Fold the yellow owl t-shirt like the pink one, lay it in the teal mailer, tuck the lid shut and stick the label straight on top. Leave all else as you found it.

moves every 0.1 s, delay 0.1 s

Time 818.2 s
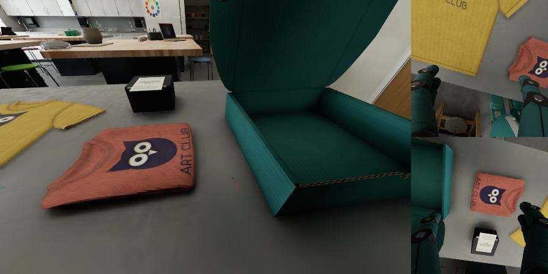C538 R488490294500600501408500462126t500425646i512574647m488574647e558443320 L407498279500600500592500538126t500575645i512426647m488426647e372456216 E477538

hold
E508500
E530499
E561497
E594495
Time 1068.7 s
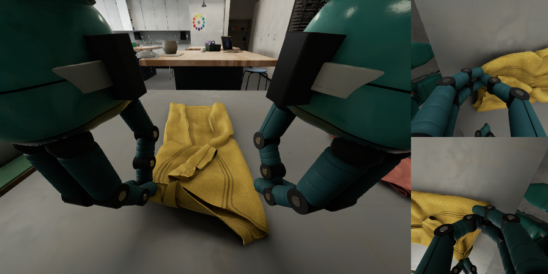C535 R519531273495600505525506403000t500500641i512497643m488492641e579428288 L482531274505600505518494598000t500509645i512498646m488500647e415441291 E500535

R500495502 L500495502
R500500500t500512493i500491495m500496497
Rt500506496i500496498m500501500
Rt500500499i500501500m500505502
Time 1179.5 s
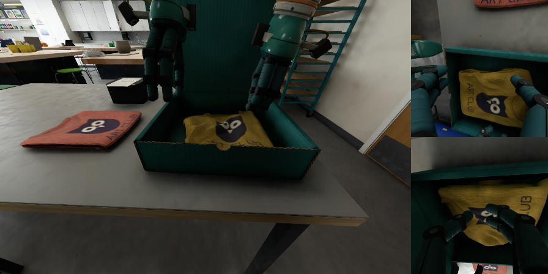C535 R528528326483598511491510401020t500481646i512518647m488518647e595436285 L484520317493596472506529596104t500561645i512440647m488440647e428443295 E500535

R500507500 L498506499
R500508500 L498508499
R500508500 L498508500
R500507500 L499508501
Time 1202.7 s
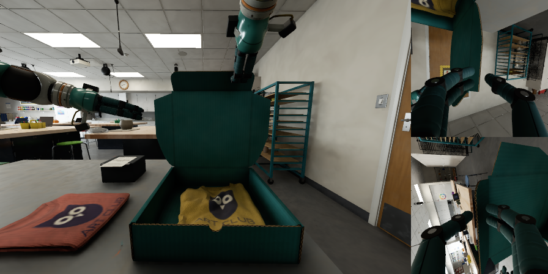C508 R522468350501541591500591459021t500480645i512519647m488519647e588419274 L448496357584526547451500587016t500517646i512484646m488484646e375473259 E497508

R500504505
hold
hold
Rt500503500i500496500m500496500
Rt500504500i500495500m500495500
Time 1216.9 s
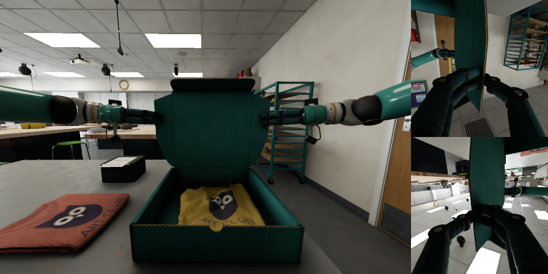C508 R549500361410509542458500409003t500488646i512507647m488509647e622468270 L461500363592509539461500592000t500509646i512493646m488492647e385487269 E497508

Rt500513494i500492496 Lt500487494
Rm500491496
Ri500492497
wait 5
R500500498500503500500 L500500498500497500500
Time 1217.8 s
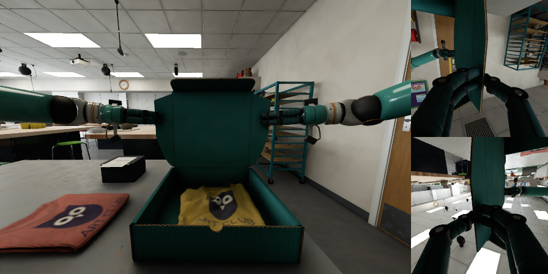C508 R549500361410509542458500409000t500490645i512507646m488508646e622468270 L461500363592509539461500592000t500509645i512493646m488492647e385487269 E497508

R499500495500506500500 L501500495500493500500
R498500491500510500500 L502500491500490500500
R496500489500513500500 L503500488500488500500
R494500488500514500500 L505500488500486500500
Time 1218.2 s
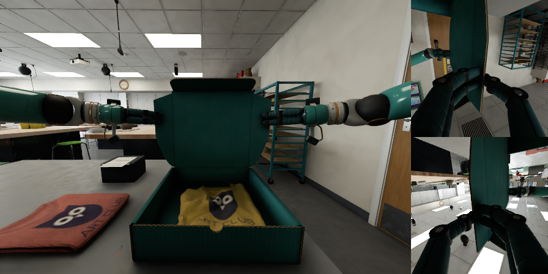C508 R549500360414509550450500413000t500490645i512506646m488508646e625467266 L461500361588509547453500588000t500509646i512493646m488492647e381487265 E497508

R493500489501513500500 L507500488500486500500
R493499492501510500500 L508500491500490500500
R492500494500507500500e505512493 L508500494500494499500
R490500498500506501500i500495498m500493498 L508500496500495499500
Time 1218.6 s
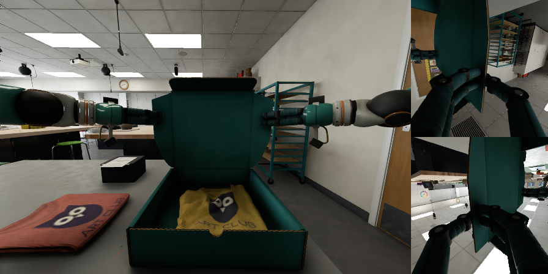C508 R548500356425509565435501424000t500489645i512505645m488507645e631471258 L462500357577509563437499577000t500510646i512494646m488493646e376487259 E497508

R489500498500506501500 L508500495500495500500i500506497m500508496
R486500494500503500500i500497499m500496499e501548493 L509500495499495500500
R474500489500497500500e493566495 L510500495499496499500
R478499493501499500500e483582493 L511500496500497499500t500484493i500503499m500505499
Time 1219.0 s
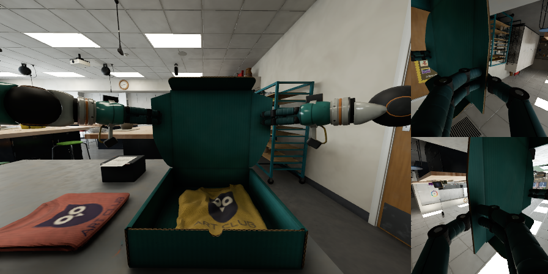C508 R545500354430509571429501430000t500488645i512503644m488504644e633483254 L463500356571509570430499571000t500511646i512496645m488495645e375487257 E497508

R503500502500508501500e478581487 L511501497500497500500
R511501504500510501500i500492497m500495498 L510501497500497500500
R504501501500507501500 L508500497500496500500
R496500499500507501500 L507500497500495500500
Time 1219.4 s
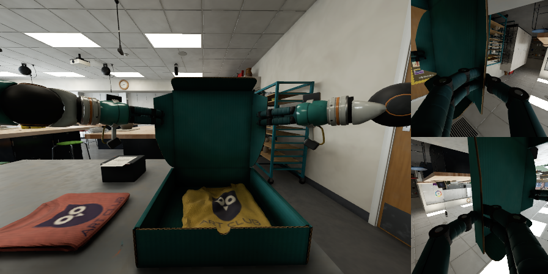C508 R544500352435509575425501434000t500490644i512506646m488506646e626512250 L465500354566509574426500567000t500510646i512495645m488494646e375488257 E497508

R490501497501510501500 L511500496500491500500
R487501496501512500500 L514500495500488499500e509513508
R486500497500514500500 L516500495500487499500
R486500498500514501500 L517500496500487500500
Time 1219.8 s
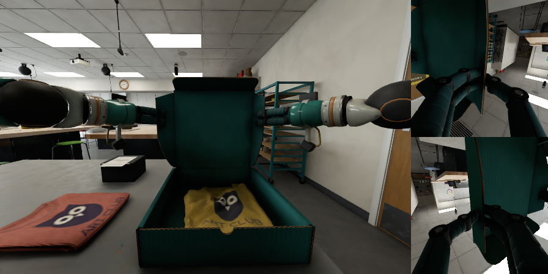C508 R542500351446509584416501445000t500490645i512507646m488506646e615527249 L468500353556509583417500556000t500510646i512495645m488495646e377490259 E497508

R485500499500514501500 L518500497500487500500
R484499500500513501500i500491495 L517500499500488500500
R486499500500510501500 L513500500500490500500
R489499500501506501500 L510500500500494500500
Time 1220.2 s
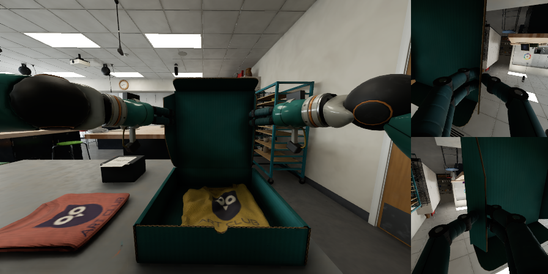C508 R538500351465509593406500465000t500490645i512507647m488506646e597541251 L472500352538509592408500538000t500510646i512494646m488494646e384497265 E497508

R493500501501503500500 L507500500500497500500t500486493i500508497m500507497
hold
hold
R497501497 L504501497
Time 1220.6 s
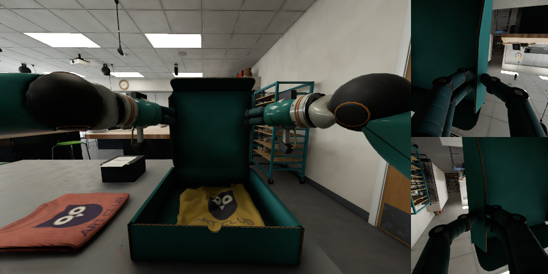C508 R536500351471509595404501471000t500490644i512507646m488506646e591543251 L474500352531509595405500531000t500509645i512493646m488494647e387499268 E497508

R497501493 L504502493
R497503489 L504503489
R496504486 L503504486
R496505485 L503506485
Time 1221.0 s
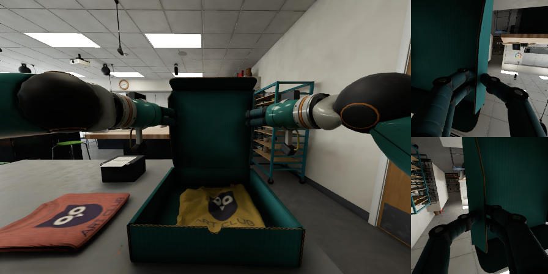C508 R536501347471508595404501471000t500490644i512507647m488506646e591545248 L474501348531509595405499531000t500509645i512493647m488494647e386500266 E497508

R496507486 L503507486
R496508486 L503508486
R496509486499499501500e497507486 L503509486
R496509487i500489494e497507485 L503510486i500510495
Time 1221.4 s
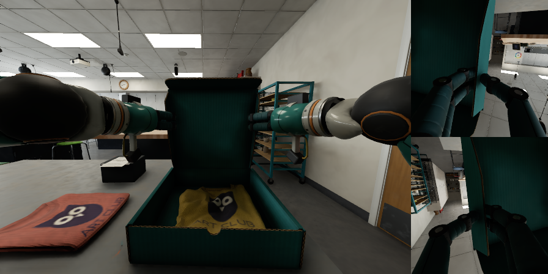C508 R536503342472508596404501471000t500490644i512507647m488506646e592547243 L474503343531508595405499531000t500508645i512492647m488494647e385502264 E497508

R496510487e498506485 L503510487
R496511487e499505484 L503511487
R496512488e500505484 L503511487
R496512488e500505484 L503512488
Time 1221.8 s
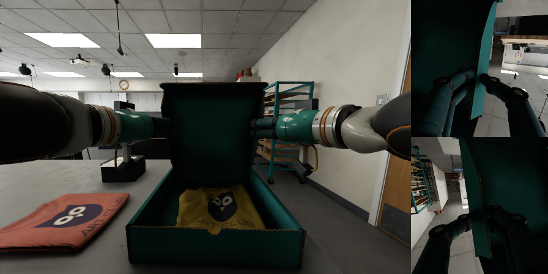C508 R536507336472508596404500471000t500491644i512508647m488506646e591549236 L474507337531508595405499531000t500508645i512492647m488494647e384505261 E497508

R496513489e499505483 L503512489
R497513489e499504483 L503513489
R496514490 L503513489t500488495i500512494
R496514490 L503514490
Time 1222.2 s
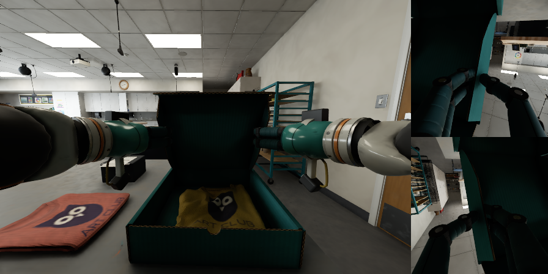C508 R536511330471508596404500471000t500491644i512508647m488506646e591552226 L474512331531508595405499531000t500508644i512492647m488494646e383510257 E497508

R496514491 L503513491
R496513493 L504511493
R497510496 L504509496
R497507498 L503506498
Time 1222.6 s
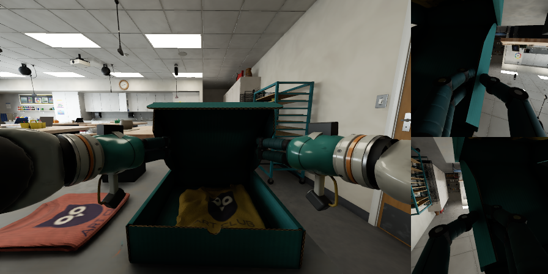C508 R536516327472508596404501471000t500491644i512508647m488505646e591552221 L474516328531508595405499531000t500508645i512492647m488494646e383513255 E497508

Rt500509496i500487493m500496498 L503503500
hold
hold
R496504500 L503503500499502500500
R496506499 L502505499499503500500t500489495i500513493
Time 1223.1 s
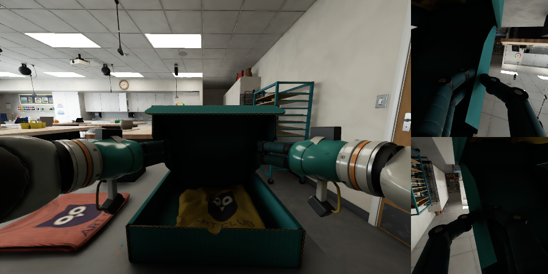C508 R536517326471508596404500471000t500491644i512508647m488505645e591553219 L474517327531508595405499531000t500508645i512491647m488494646e383513254 E497508

R497508497 L502507498499504500500e496496498
R497509497499498500500 L501508497499504500500e495496497
R498510497499497500500 L501509497499504500500e495498495
R499510497499497500500 L501509497500504500500e496499494
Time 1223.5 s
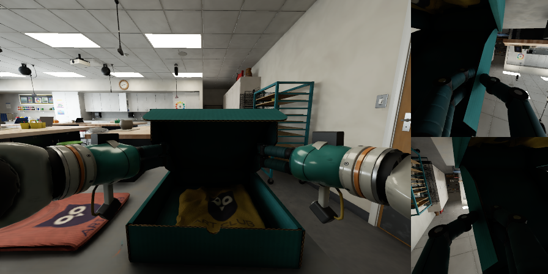C508 R536518325471508595404501471000t500491644i512508647m488505645e591552217 L474519326534508594406500535000t500508645i512491647m488494646e381512253 E497508

R500509497499497501500 L499508497
R502507498 L497506498499503500500
R503506499 L497504499
R502504500499499500500 L498502500
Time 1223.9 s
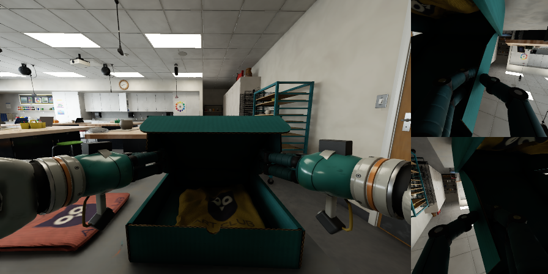C508 R537521323468508594405500468000t500491644i512507646m488506646e595551213 L472522324538508592408500538000t500508645i512492647m488493647e378511249 E497508

R501503501 L499501501
L500501501
hold
hold
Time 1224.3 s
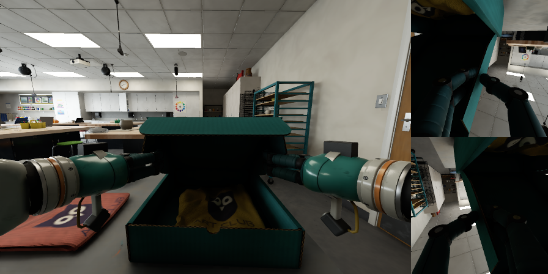C508 R538522323467508594406500467000t500491644i512506646m488507646e596550213 L471522324539508592408500539000t500508645i512493646m488493647e378511249 E497508

R499502501t500504499i500494497m500497499
Rt500499500i500500501m500499500
R500502501t500498500i500502500m500501500
R501502501t500497500i500503500m500503500
R502502500t500497500i500504500m500504500 Lt500490496m500509496
R502501499t500492500i500510500m500510500
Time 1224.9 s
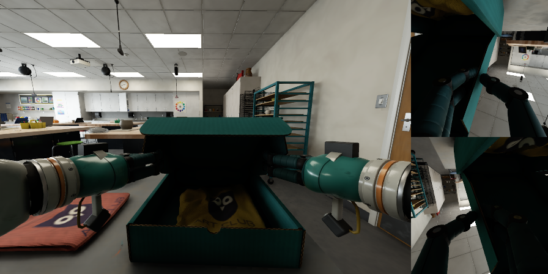C508 R538522323467509594406500467003t500488644i512508646m488509646e597550213 L471522324539508592408500539000t500508645i512493646m488492647e378511249 E497508

R502500499t500492501i500510500m500510500
R501500499
Ri500505500
Rm500502501
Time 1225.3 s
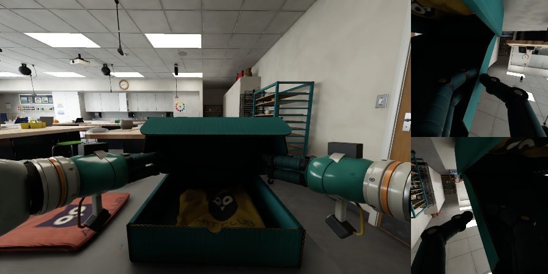C508 R539522322467509594406500467021t500480645i512518646m488519646e598550212 L472522324539508592408500539000t500508645i512493646m488493647e378511249 E497508

hold
hold
R500504495500498500500
R500509489500495500500
R502513484499491499500t500499501
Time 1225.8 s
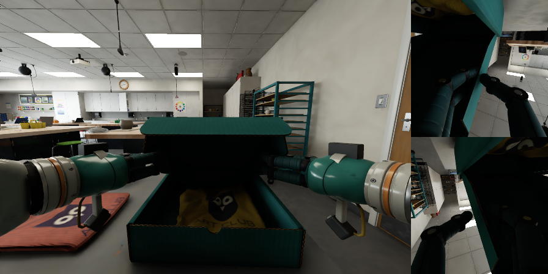C508 R539523321466509594406500466023t500480645i512520646m488520647e599549211 L472522324539508592408500539000t500508645i512493646m488493647e378511249 E497508

R504515482499488499500
R507513483498485499500
R509510486497485499500
R511505492497485498500
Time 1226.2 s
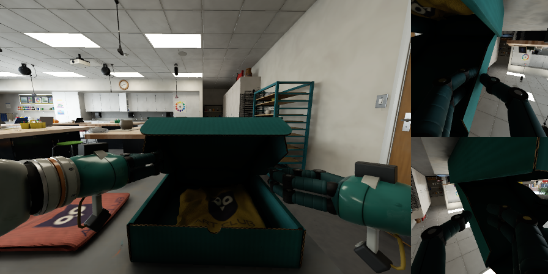C508 R540528314451511586413500450024t500479646i512520646m488520647e614538206 L472522324539508592408500539000t500508645i512493646m488493647e378511249 E497508

R513501496497485498500
R517498500497485497500
R520496503496486497500
R518495504497488498500
